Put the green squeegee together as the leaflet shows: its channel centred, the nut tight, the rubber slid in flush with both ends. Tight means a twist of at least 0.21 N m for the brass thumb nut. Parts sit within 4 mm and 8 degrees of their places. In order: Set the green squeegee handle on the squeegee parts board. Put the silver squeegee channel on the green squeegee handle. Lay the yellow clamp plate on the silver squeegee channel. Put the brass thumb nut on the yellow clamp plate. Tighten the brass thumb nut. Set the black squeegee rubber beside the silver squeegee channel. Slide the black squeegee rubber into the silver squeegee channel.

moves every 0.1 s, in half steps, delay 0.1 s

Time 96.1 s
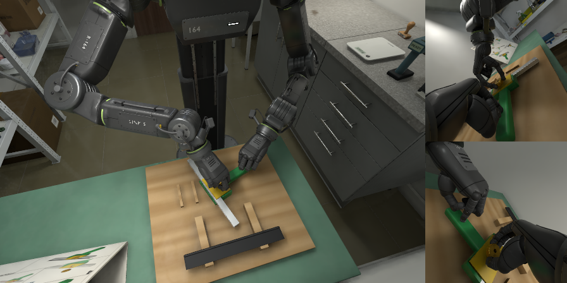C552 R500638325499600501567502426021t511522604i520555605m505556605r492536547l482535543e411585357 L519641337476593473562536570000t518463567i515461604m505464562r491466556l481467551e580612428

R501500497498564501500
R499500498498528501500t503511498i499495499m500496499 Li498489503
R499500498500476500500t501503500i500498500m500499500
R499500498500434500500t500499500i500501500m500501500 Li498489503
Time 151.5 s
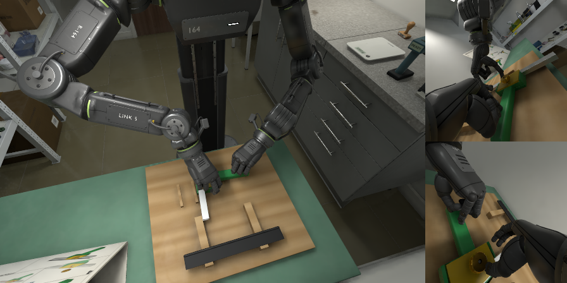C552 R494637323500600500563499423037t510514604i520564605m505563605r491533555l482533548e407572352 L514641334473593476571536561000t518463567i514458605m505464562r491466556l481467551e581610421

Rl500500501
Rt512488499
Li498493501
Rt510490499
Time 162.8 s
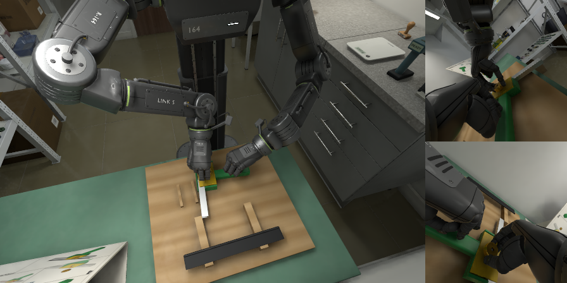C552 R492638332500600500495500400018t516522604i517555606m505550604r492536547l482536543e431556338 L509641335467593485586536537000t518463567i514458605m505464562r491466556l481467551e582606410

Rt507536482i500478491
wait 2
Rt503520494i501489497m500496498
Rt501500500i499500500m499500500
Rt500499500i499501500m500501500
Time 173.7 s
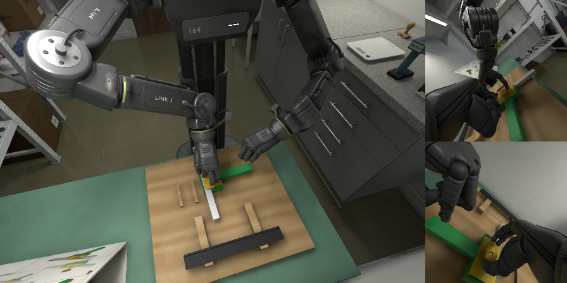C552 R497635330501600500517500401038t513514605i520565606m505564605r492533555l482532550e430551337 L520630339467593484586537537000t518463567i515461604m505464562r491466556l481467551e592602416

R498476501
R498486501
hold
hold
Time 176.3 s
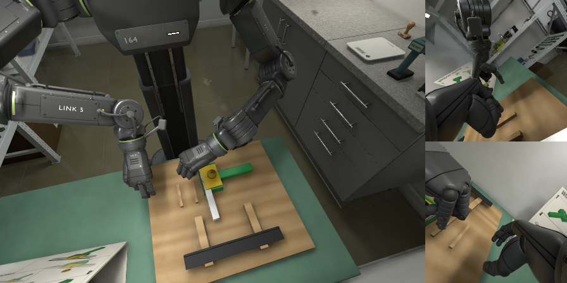C552 R455630319501600500518500402038t513514605i520565606m505564605r492533555l482532550e388547325 L479630328467593484586536537000t518463567i515461604m505464562r491466556l481467551e551601405

hold
hold
hold
hold
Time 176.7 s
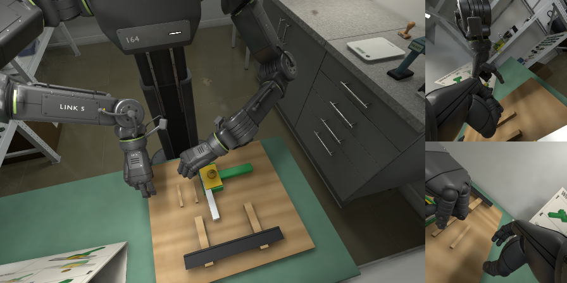C552 R455630319501600500517500402038t513514605i520565606m505564605r492533555l482532550e388547325 L478630328467593484586536537000t518463567i515461604m505464562r491466556l481467551e551601405

hold
Lt499500505i499493502m500500502r500501500
Lt498505522i499478504m499497517r500502510l501501503
Lt496523535i500462503m499478536r499493531l501501519
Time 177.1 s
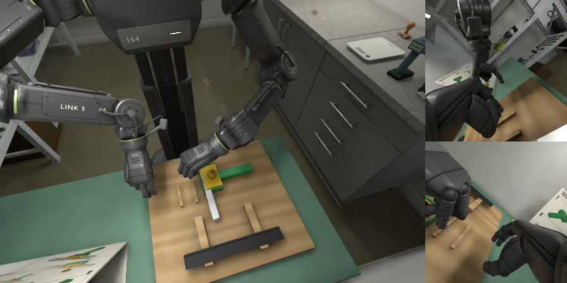C552 R455630319501600500517500402038t513514605i520565606m505564605r492533555l482532550e388547325 L479630328467593484586536537000t518463568i515460604m505464563r491466556l481467551e551601405

Lt496543530i502460500m499458538r498463545l498482538
Lt497540515m500452524r498448535l494452534
Lt499527501i502483496m499470507r499453515l495448516
Lt499512497i502491497m500483500r500478501l498466499
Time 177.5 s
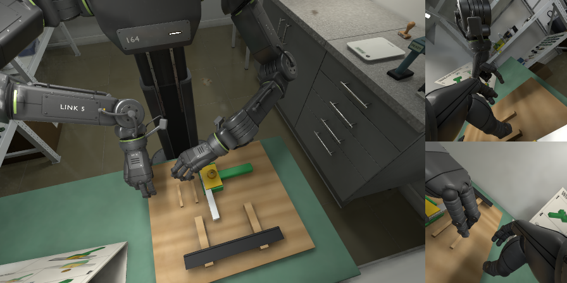C552 R455630319501600500517500402038t513514605i520565606m505564605r492533555l482532550e388547325 L478631328467593484586536537063t513499605i516420607m504427605r489437602l479451589e551601405

Lt500505499r500489498l500487495
Lm500496500l500493496
hold
hold
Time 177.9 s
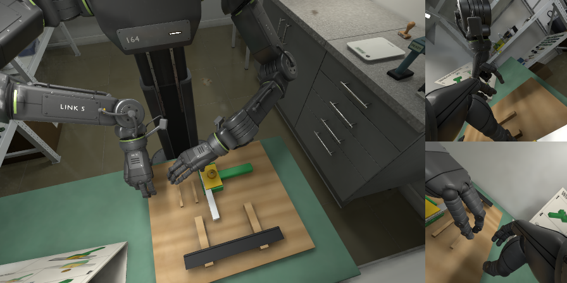C552 R455630319501600500517500402038t513514605i520565606m505564605r492533555l482532550e388547325 L478630328467593484586536537081t513511603i518415605m504410605r489411602l477417588e551601405

R496498500497496499500 L502498496499494498500t500490501i500503500m500506500r500506500l500507503
R490496499496492500500 L507498489499488498500t500489501i500509500m500512500r500512500l500511504
R480494498489482502500 L513496479498478497500t499488500i500509499m500512500r500512500l500512503
R472492495485476502500 L520496470499468494500t499488500m500512500r500512500l499508501
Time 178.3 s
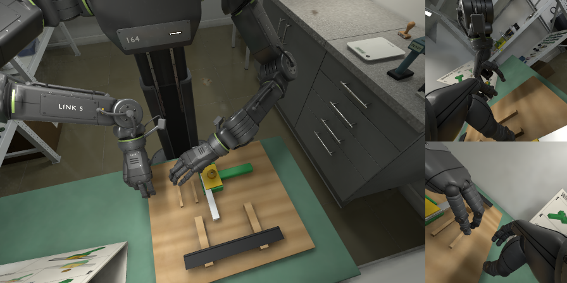C552 R454630318501600498520498402038t513514605i520565606m505564605r492533555l482532550e387547326 L479630326469593483584536540068t513501604i517422607m504419605r489419602l478426592e551601405

R464492493483468503500e444494516 L525496463498460492500t500487500i500507499m500512500r500512500l499501499
R460490491480466502500e432502523 L526494457497458490500t500494500i500507500m500512500r500511500l499498498
R458490492480464502500e421512531 L527494455497456490500t500495500m500505500r500505500
R458490492480464502500e416518539 L527494455497456490500t500497500i500505500m500504500r500503500
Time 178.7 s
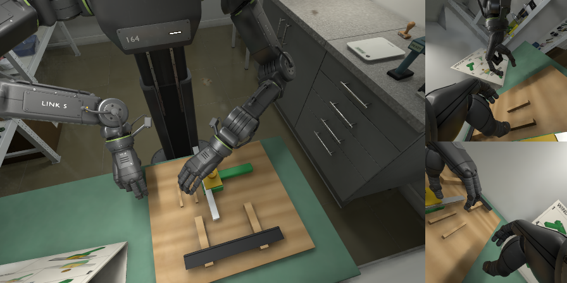C552 R448628316500599488538489408038t513514605i520565606m505564605r492533555l482532550e379546328 L484630319478594476575533558045t513489604i517431605m504433605r489433602l477431593e550602406

R457490490480464502500e415516544 L529494454497454490500t500495500i500503500m500501500r500502500l500502499
R459490489480464502500e416518551 L530494455497454490500t501480497i500510499m500506499l500503500
R461492492480466502500e420518553 L530496455497454490500t500496500i500503500m500502500
R464490493480470502500e432514551 L530496455497454490500t500504500i500499500m500499500
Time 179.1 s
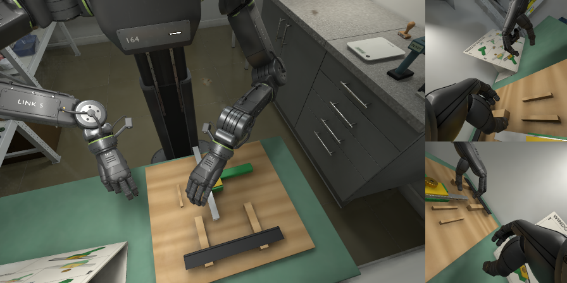C552 R441626314503597477557480421038t513514605i520565606m505564605r492533555l482532550e364548335 L489629311490595471558530576028t513478604i517438605m504437605r489435602l477432591e545606405

R469494495485476502500e444510544 L528500456500456488500
R479494496488482500500e462508534 L530502455505456488500i500498500
R489498497e479506519 L529504454509456488500
L529506454514458488500
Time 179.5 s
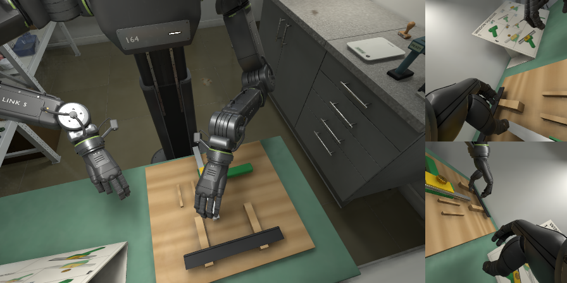C552 R437625313506595469568473431038t513514605i520565606m505564605r492533555l482532550e354551343 L494629303503596471538526589038t513486604i518435605m504435605r489435602l477433592e536609402

L527508455515458489500e458490443
L527508455515458489500e472476435
R502498503 L527508455516458488500e481468430
L527508455516458488500e481462428
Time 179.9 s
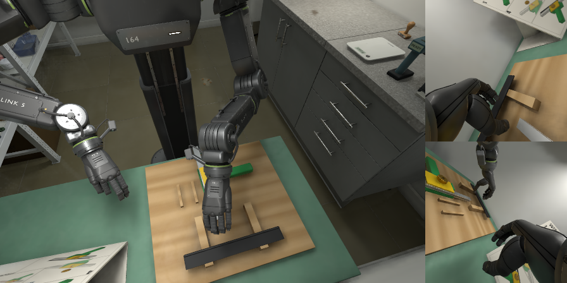C552 R436625312506595469568473432038t513514605i520565606m505564605r492533555l482532550e353551344 L499631295515597482516516597039t513486604i518435605m504435605r489435602l477433592e529608393

L529508454516458488500e471462429
L529506454514458488500e459460433
L528506456515460489500
L525506460513462490500
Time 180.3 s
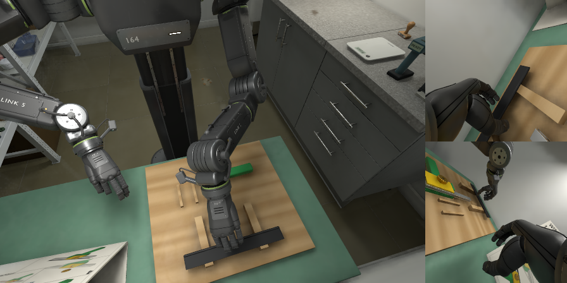C552 R436625313506595469568473432038t513514605i520565606m505564605r492533555l482532550e353551344 L504633287524597496492506600039t513486604i518435605m504435605r489435602l477433592e524602382

L520504467511470491500
L515502478508478493500
hold
L505498497
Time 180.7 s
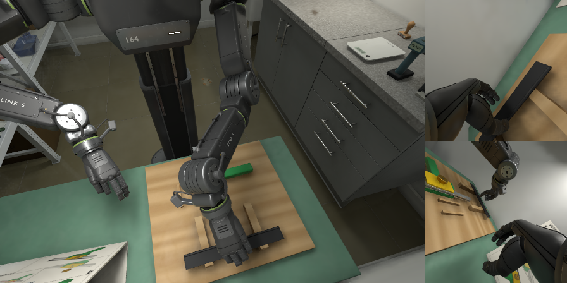C552 R436625312506595469568473432038t513514605i520565606m505564605r492533555l482532550e353551344 L508634281528596507475500597039t513486604i518435605m504435605r489435602l477433592e517595373

hold
hold
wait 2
Re487522514
Re476544530
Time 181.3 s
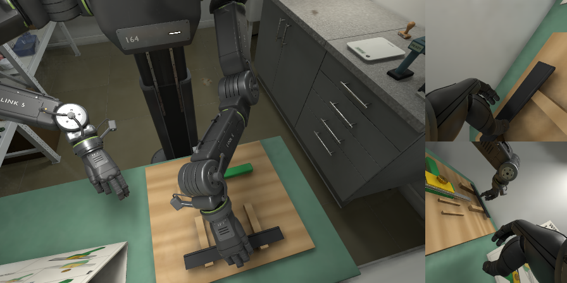C552 R436625313507595469568473432038t513514605i520565606m505564605r492533555l482532550e353551344 L508634281529596508474500597039t513486604i518435605m504435605r489435602l477433592e516594372

Re473560541
Re477558541
Re482556540
Re486556540 L502500503
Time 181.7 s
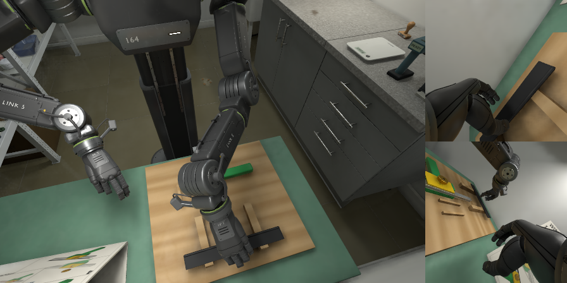C552 R437625313506595469568473432038t513514605i520565606m505564605r492533555l482532550e349559350 L508634281529596508474500597039t513486604i518435605m504435605r489435602l477433592e516594372

Re489556541
Re492556542
Re494556542
Re498560545
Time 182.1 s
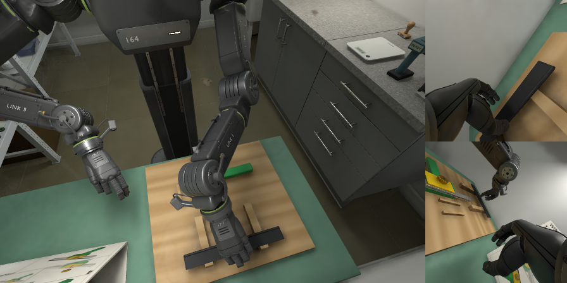C552 R436625313506595469568473432038t513514605i520565606m505564605r492533555l482532550e346568357 L508634281529596508474500597039t513486604i518435605m504435605r489435602l477433592e516594372

Re502564547
Re508568553
Re513574559
R501498502498500501500e521580564
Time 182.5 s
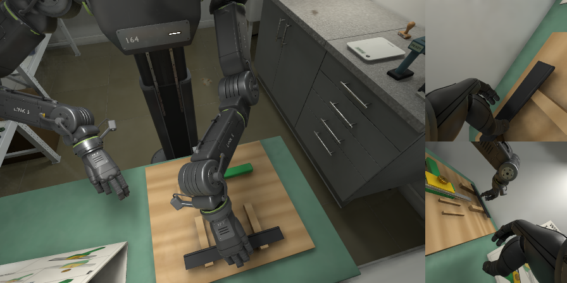C552 R437625313507595469568473432038t513514605i520565606m505564605r492533555l482532550e346579365 L508634281529596508474500597039t513486604i518435605m504435605r489435602l477433592e516595372

Re531586570
Re544590576
Re559594582
Re573592583
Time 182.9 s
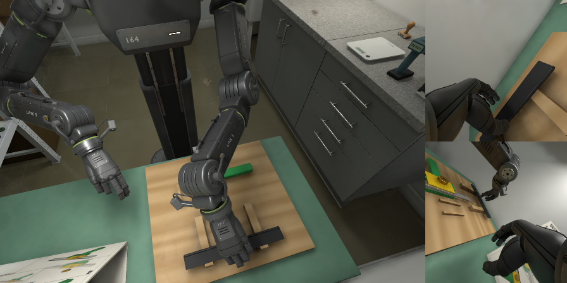C552 R437625313507595469569473433038t513514605i520565606m505564605r492533555l482532550e351593377 L508634281529596508474500597039t513486604i518435605m504435605r489435602l477433592e516595372

R499500503e561568562
Re539538535
hold
hold
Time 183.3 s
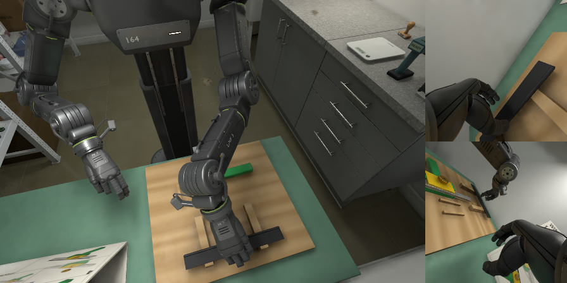C552 R436625313507595469569473432038t513514605i520565606m505564605r492533555l482532550e360605388 L508634281529596508474500597039t513486604i518435605m504435605r489435602l477433592e516594372

hold
R502498503500500500500
L502500503
L505508504500498500500
R501498502 L506518503
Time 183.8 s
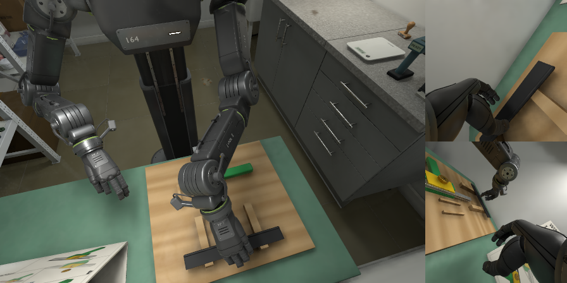C552 R436625313506595469569473432038t513514605i520565606m505564605r492533555l482532550e361605389 L508634281529596508474500597039t513486604i518435605m504435605r489435602l477433592e516594372

L507528505
L507530505
L508524507
L507516505
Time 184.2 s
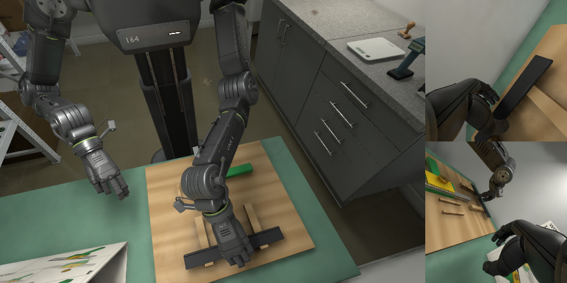C552 R436625313506595469569473432038t513514605i520565606m505564605r492533555l482532550e361605388 L509639281529595508473500596039t513486604i518435605m504435605r489435602l477433592e516595372

hold
hold
hold
Lt500496500i500504500m500504500r500504500l500505500
Lt500495500m500505500r500505500
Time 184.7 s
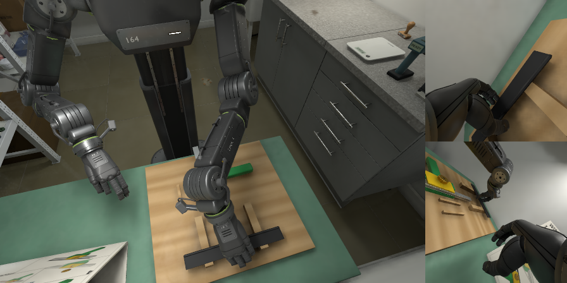C552 R436625313506595469569473432038t513514605i520565606m505564605r492533555l482532550e361605388 L510641282529595508473500596039t513486604i518435605m504435605r489435602l477433592e516596373

Li500504500r500505500l500505500
Lt500496500i500504500m500505500r500505500l500505500
Lt500499500i500504500m500505500r500505500l500505500
Li500499500m499500500
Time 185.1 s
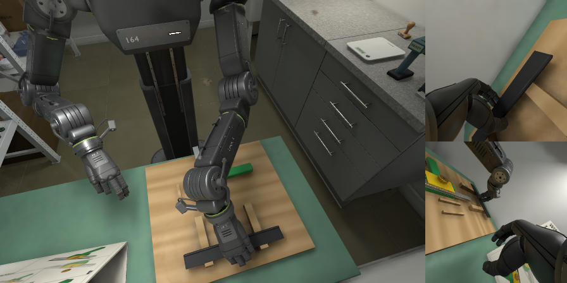C552 R436625313506595469569473432038t513514605i520565606m505564605r492533555l482532550e361605388 L510640282529595508473500596030t513482604i517439605m504439605r489441602l477439592e516596373

Lt500496500i500501500
Lt500495499m500499499
Lt500495499m500502499r500501500l500501500
L501494502i500503499l500502500
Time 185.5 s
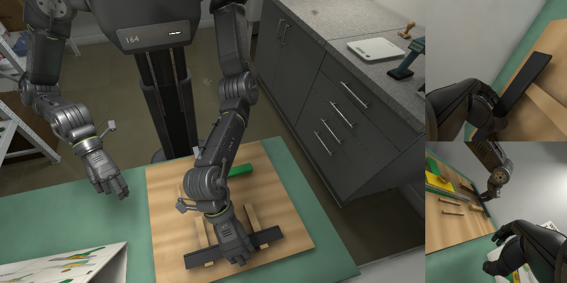C552 R436625313506595469569473432038t513514605i520565606m505564605r492533555l482532550e361605388 L510640282529595508473500596030t513482604i518440605m503439605r489444602l477443592e516596373

L501486502r500501500
L501474502
L502460503
L502448503
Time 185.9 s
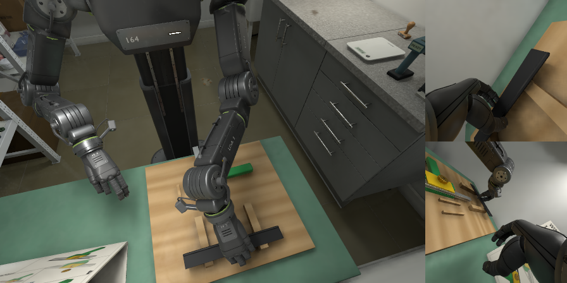C552 R436625312506595469569473432038t513514605i520565606m505564605r492533555l482532550e361605388 L510639281529595508473500596029t513482604i518440605m503440605r489445602l477444592e516595372

L500444504
L499452503
L501466502
L501480502
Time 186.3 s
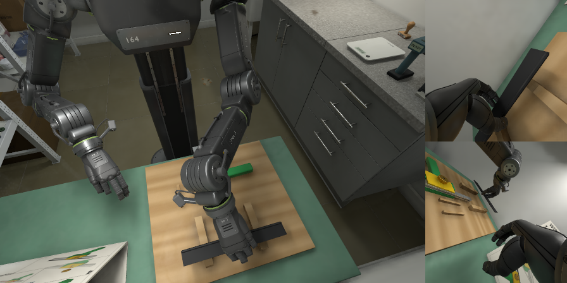C552 R436625313506595469569473432038t513514605i520565606m505564605r492533555l482532550e361605388 L510630282529596508473500596029t513482604i518440605m503440605r489446602l477444592e517595372

hold
hold
hold
hold
B494502500
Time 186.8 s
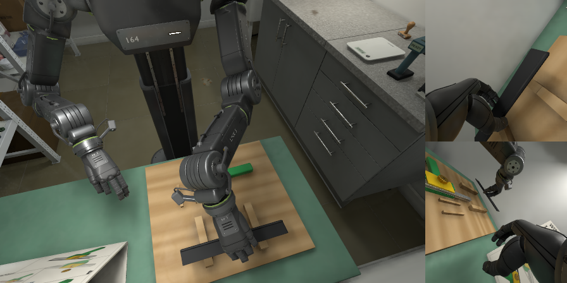C552 R436625313506595469569473432038t513514605i520565606m505564605r492533555l482532550e361605388 L510628282529596508473500596029t513482604i518440605m503440605r489446602l477444592e518594371

B481506500
B467511500
B455515500
B447518499
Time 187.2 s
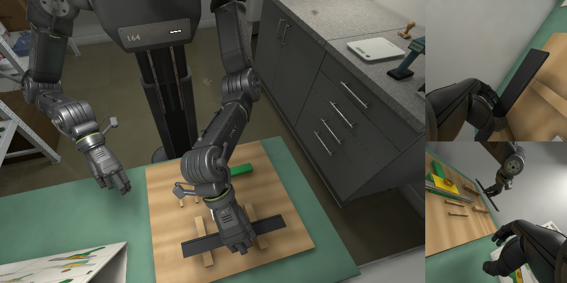C552 R437626319507595469569473432038t513514605i520565606m505564605r492533555l482532550e361605396 L510629288529595509473499596029t513482604i518440605m503440605r489445602l477444592e518594379

B445519499
B449518500
B458514500
B471510500
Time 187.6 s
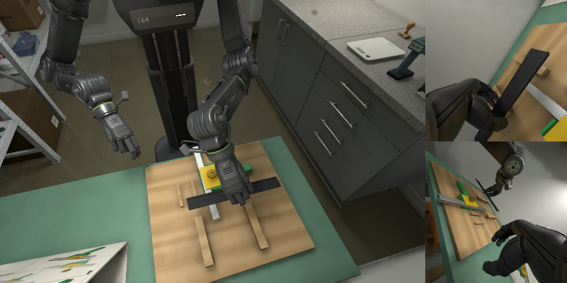C552 R438625345506595468568473432038t513514605i520565606m505564605r492533555l482532550e363605420 L511627314529596508473500596029t513482604i518440605m503440605r489446602l477444592e519594402

B486505500
hold
hold
hold
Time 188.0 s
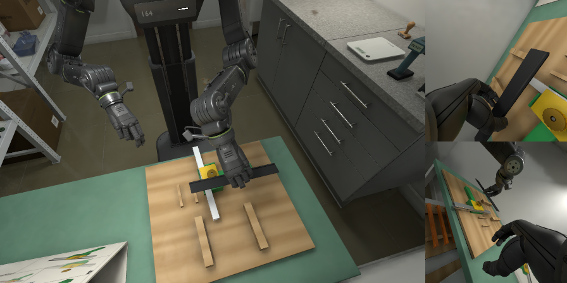C552 R439625352506595468568473432038t513514605i520565606m505564605r492533555l482532550e364605428 L512627321529596508473500596029t513482604i518440605m503440605r489446602l477444592e520594410

hold
hold
hold
hold
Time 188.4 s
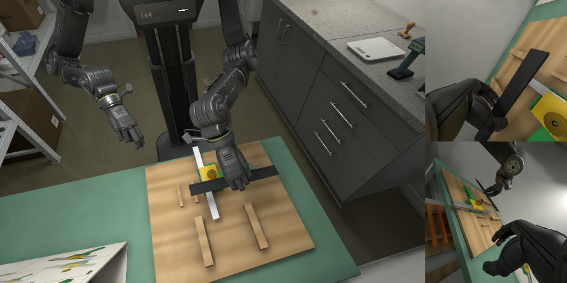C552 R439625352506595469568473432038t513514605i520565606m505564605r492533555l482532550e363605428 L512628321529595508473500596029t513482604i518440605m503440605r489446602l477444592e520594410

hold
hold
hold
hold
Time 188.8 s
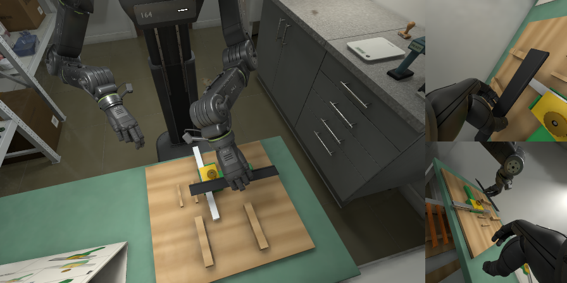C552 R439625351506595469568473432038t513514605i520565606m505564605r492533555l482532550e363605428 L512628320529595508473500596029t513482604i518440605m503440605r489446602l477444592e520594410

hold
Rt500505500i500494500m500495500 L495498512500506500500e496512509
Ri500493500 L488498523500514500500e491528524
Rt500505500i500493500m500495500 L475500544500524500500e477550548
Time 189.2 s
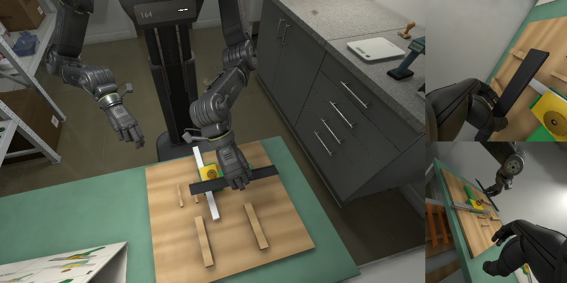C552 R439625352506595469568473432036t513515605i520564606m505563605r492533555l482532550e363605428 L512628321529595508474500597029t513482604i518440605m503440605r489445602l477444592e520594411

Rt500505500i500493500m500495500 L466500561499534498500e471562565
Rt500505500i500493500m500495500 L461500573499542498500e472566576
Rt500505500i500493500m500495500 L460498579498544497500e480560578
Rt500505500i500493500m500495500 L458500580499546498500e488550576
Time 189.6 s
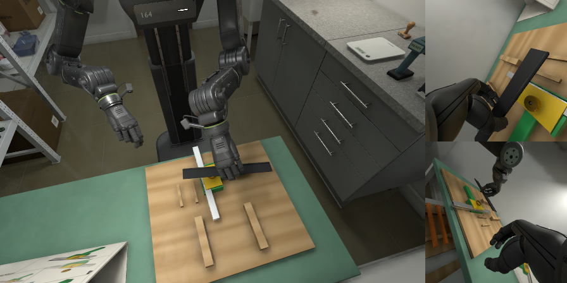C552 R439625352506595469568473432022t513521605i520554606m505556605r492533555l482532550e363605428 L506628329530595502492500600029t513482604i518440605m503440605r489446602l477444592e516604421

Rt500505500i500493500m500495500 L456500581501546497500e496542574
Rt500505500i499493500m500494500 L457502582501548497500e503536570
Rt500506500i499493499m500494500 L455500582501548497500
Rt500506500m500494500 L456500581499548498500e540520558
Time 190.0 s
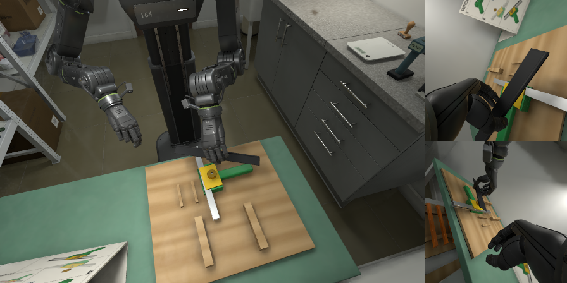C552 R439625352506595469568473432009t513527605i520546606m505550606r492533555l482532550e363605428 L499628342531595493520501598029t513482604i518440605m503440605r489445602l477444592e515612434

Rt500506499m500494499 L456500581499548498500e568506546
Rt500506500m500495500 L457506582502548499500e580498539
Rt500505498i500498499m500498499 L456510583502548499500t499495499m501502500e569496539
Rt502519492i498491496m499492495r500501499l500501499 L456514583502548499500
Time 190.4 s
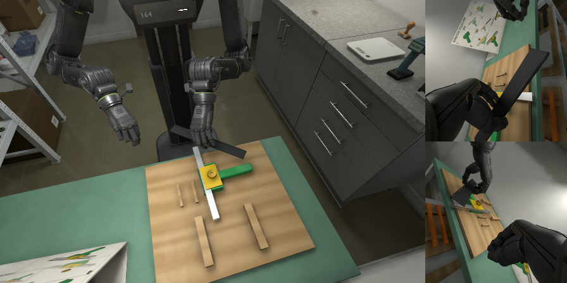C552 R439625352506595469568473432000t513533605i520542605m505543605r492533555l482532550e363605428 L491628356529594483546502589029t513482604i518440605m503440605r489446602l477444592e524615443

Rt503525488i496488495m499489493r500500497l501500498 L455514582502548499500
Rt502515494i497493497m499493497l501501498 L455516582502548499500
Rt500503499i498499499m500498500r500500498l501500498 L456516581502548499500
Rt500497501i498501500m501502501r500500498l500500498 L457516582502548499500
